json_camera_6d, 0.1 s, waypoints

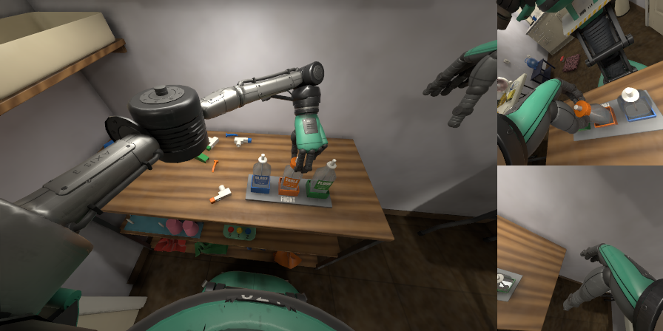R 398 -126 339, 2 62 78, 28 -75 60, 96, tips 15 -12 123, 21 106 124, 4 106 125, -13 107 122, -28 104 102. L 142 -9 486, 2 63 77, -13 -77 63, 29, tips 16 -25 124, 23 -68 125, 6 -68 125, -10 -42 56, -21 -41 51. Base. Camera 546, -1 -62 -78
{"right": {"position": [0.398, -0.126, 0.339], "rotation": [-0.960, -0.209, 0.187, 0.280, -0.753, 0.595], "gripper": 0.096, "thumb": [0.015, -0.012, 0.123], "index": [0.021, 0.106, 0.124], "middle": [0.004, 0.106, 0.125], "ring": [-0.013, 0.107, 0.122], "little": [-0.028, 0.104, 0.102]}, "left": {"position": [0.142, -0.009, 0.486], "rotation": [-0.992, 0.110, -0.063, -0.125, -0.767, 0.630], "gripper": 0.029, "thumb": [0.016, -0.025, 0.124], "index": [0.023, -0.068, 0.125], "middle": [0.006, -0.068, 0.125], "ring": [-0.010, -0.042, 0.056], "little": [-0.021, -0.041, 0.051]}, "base": [0.000, 0.000, 0.000]}

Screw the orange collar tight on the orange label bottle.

{"right": {"position": [0.397, -0.126, 0.339], "rotation": [-0.961, -0.209, 0.183, 0.277, -0.753, 0.596], "gripper": 0.096, "thumb": [0.015, -0.012, 0.123], "index": [0.021, 0.106, 0.124], "middle": [0.004, 0.106, 0.125], "ring": [-0.013, 0.107, 0.122], "little": [-0.028, 0.104, 0.102]}, "left": {"position": [0.141, -0.011, 0.486], "rotation": [-0.991, 0.111, -0.072, -0.132, -0.773, 0.621], "gripper": 0.015, "thumb": [0.016, -0.040, 0.120], "index": [0.022, -0.060, 0.123], "middle": [0.006, -0.062, 0.123], "ring": [-0.009, -0.041, 0.058], "little": [-0.021, -0.040, 0.052]}, "base": [0.000, 0.000, 0.000]}
